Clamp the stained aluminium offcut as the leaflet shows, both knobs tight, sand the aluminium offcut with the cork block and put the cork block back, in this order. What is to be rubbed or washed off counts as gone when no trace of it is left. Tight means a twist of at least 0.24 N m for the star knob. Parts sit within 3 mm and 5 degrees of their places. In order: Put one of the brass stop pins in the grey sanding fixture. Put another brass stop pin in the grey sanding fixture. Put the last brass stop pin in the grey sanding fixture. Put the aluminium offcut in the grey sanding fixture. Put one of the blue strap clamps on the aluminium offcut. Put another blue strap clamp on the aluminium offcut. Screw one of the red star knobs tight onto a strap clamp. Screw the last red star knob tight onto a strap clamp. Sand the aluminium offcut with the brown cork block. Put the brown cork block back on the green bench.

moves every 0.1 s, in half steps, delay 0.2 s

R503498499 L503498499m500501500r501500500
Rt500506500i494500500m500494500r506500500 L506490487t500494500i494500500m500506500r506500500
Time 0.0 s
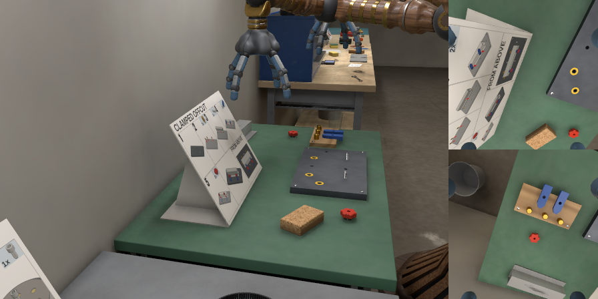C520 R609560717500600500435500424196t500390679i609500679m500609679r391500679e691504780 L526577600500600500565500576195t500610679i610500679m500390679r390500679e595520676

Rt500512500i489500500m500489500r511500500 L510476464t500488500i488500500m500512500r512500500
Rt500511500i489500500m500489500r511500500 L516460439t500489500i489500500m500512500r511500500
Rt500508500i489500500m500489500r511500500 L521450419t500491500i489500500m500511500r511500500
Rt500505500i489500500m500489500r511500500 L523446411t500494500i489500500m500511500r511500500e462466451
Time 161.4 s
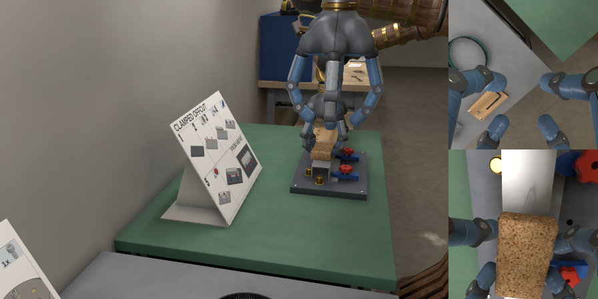C520 R582626607499600498553499415072t500453675i539517674m503545676r456488675e614564706 L550558450500600500528500596060t500540679i540500679m500460679r461500679e558506552

R532504610e573488588
R520504563
R497504477
R478504412
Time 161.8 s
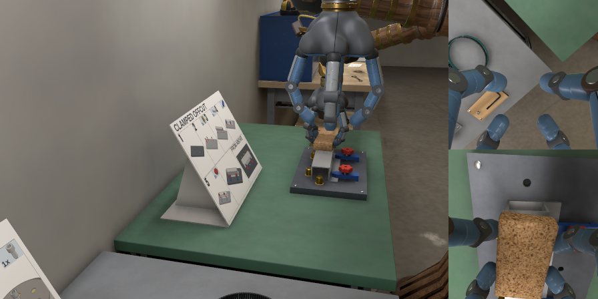C520 R587626625499600498552499415072t500453675i539517674m503545676r456488675e628563723 L550558450500600500528500596060t500540679i540500679m500460679r461500679e558506551

R472504387
R471504385
R474504388e432498396
R476504390e439496396
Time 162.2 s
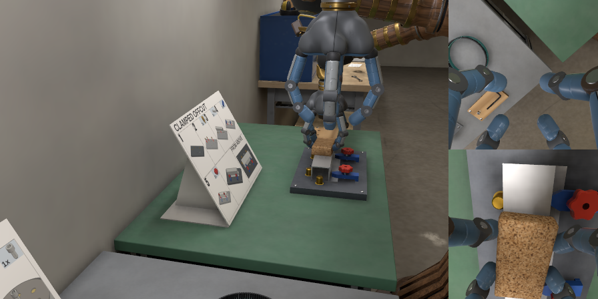C520 R580626602500600499552499415072t500453675i539517674m503545676r456487675e613564705 L550558449500600500528500596060t500540679i540500679m500460679r461500679e558506551

R476506390e446496393
R482504414
R493504458
hold
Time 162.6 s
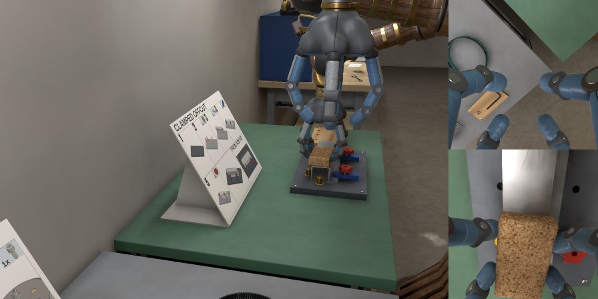C520 R575625584500600500552500415072t500453675i539517674m504545676r456487675e602563684 L550558449500600500528500596060t500540679i540500679m500460679r461500679e558506551

hold
hold
R514506546
R529504592
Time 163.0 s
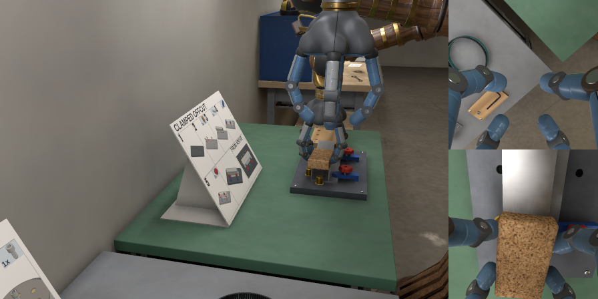C520 R575626583499600499553499415072t500453675i539517674m503545676r456488675e602563683 L550558450500600500528500596060t500540679i540500679m500460679r461500679e558506551

R534504614e551504601
R533504616e554498596
R534504614e561498593
R533504611e566498591
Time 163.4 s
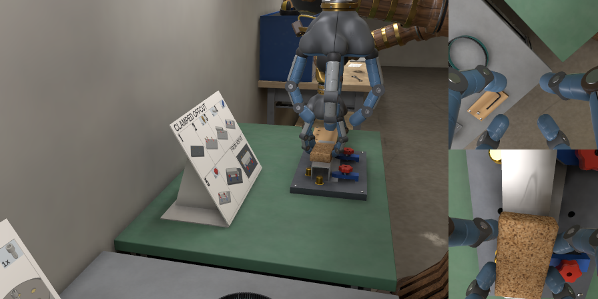C520 R582626606499600498553499415072t500453675i539517674m503545676r456488675e613564704 L550558450500600500528500596060t500540679i540500679m500460679r461500679e558506551

R532504610e571494587
R528504596e565492574
R508504521
R485504440
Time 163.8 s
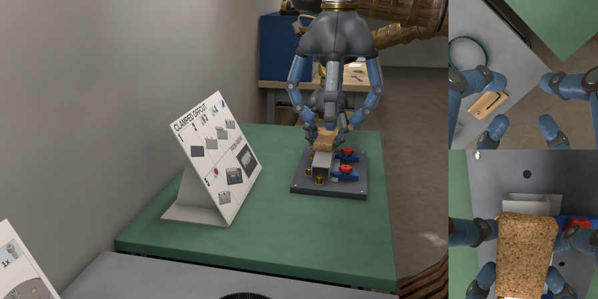C520 R587626626499600498553499415072t500453675i539517674m503545676r456488675e628563722 L550558449500600500528500596060t500540679i540500679m500460679r461500679e558506551

R473506393
R473504386
R475504387
R476504390e436498396
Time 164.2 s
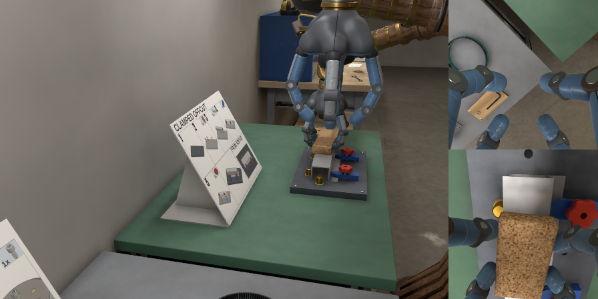C520 R581626605500600499552499415072t500453675i539517674m504545676r456487675e615564707 L550558449500600500528500596060t500540679i540500679m500460679r461500679e558506551

R474506391e442492395
R478504405
R498504480
R520506563
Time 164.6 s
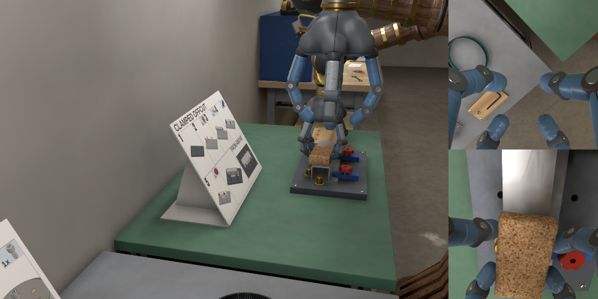C520 R576625586500600499552500415072t500453675i539517674m503545676r456487675e603563687 L550558450500600500528500596060t500540679i540500679m500460679r461500679e558506551

R532504610e551506598
R536504618e555500599
R534504614e559498592
R532504610e566498589
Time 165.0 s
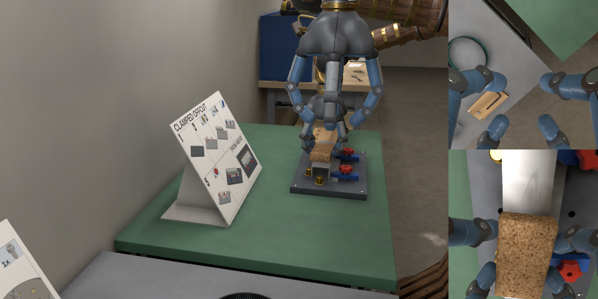C520 R582626606499600498553499415072t500453675i539517674m503545676r456488675e613564704 L550558450500600500528500596060t500540679i540500679m500460679r461500679e558506552

R532504610e573494588
R528504596
R508504521
R485504440
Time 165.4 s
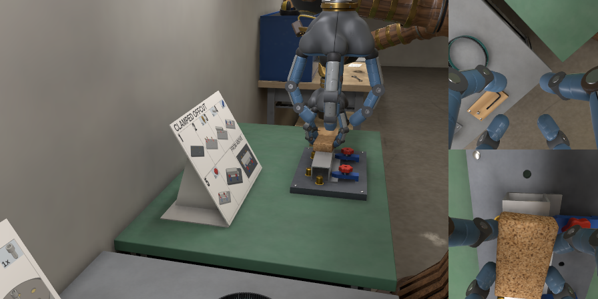C520 R587626625499600498553499415072t500453675i539517674m503545676r456488675e628563722 L550558449500600500528500596060t500540679i540500679m500460679r461500679e558506551

R472506395
R473504386
R475504387e428498398
R474504388e435496398
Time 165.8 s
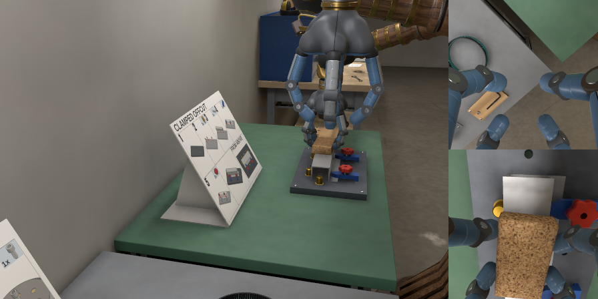C520 R582626609500600499552499415072t500453675i539517674m503545676r456487675e615565707 L550558450500600500528500596060t500540679i540500679m500460679r461500679e558506551

R473504390e442496395
R480504406
R500504481t501527487i478461488m477467483
R522506565
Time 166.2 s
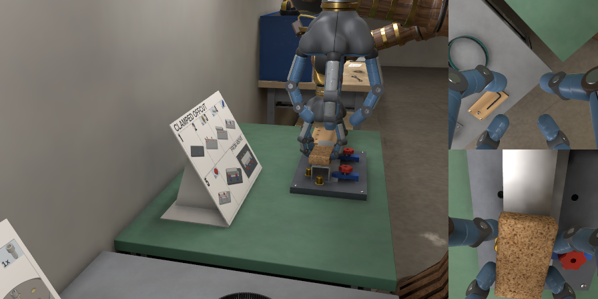C520 R576626586500600499552500415072t500453675i539517674m503545676r456487675e603563687 L550558450500600500528500596060t500540679i540500679m500460679r461500679e558506551

R533504608e550506595
R535504617e556500597
R534504614e561498593
R532504610e566498589
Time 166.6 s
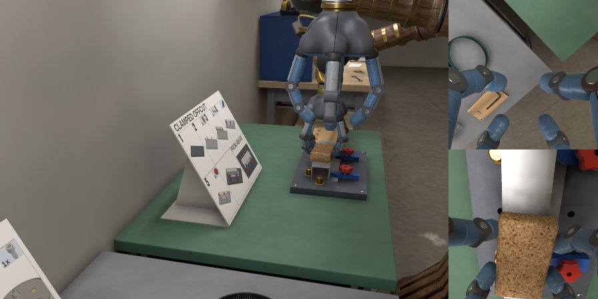C520 R582626606499600498553499415072t500453675i539517674m503545676r456488675e613564703 L550558450500600500528500596060t500540679i540500679m500460679r461500679e558506552

R532504610e571494587
R527504598
R507504523
R485504440
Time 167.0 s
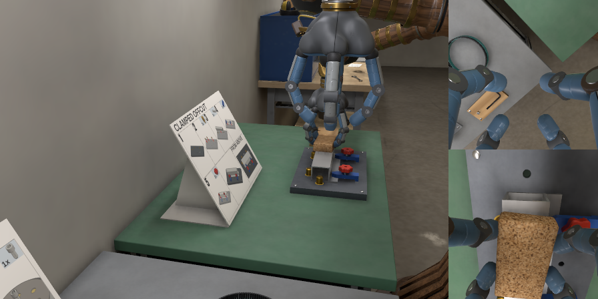C520 R587626626499600498553499415072t500453675i539517674m503545676r456488675e628564722 L550558449500600500528500596060t500540679i540500679m500460679r461500679e558506551

R473504393
R471504385
R475504387e428498398
R476504390e435494398
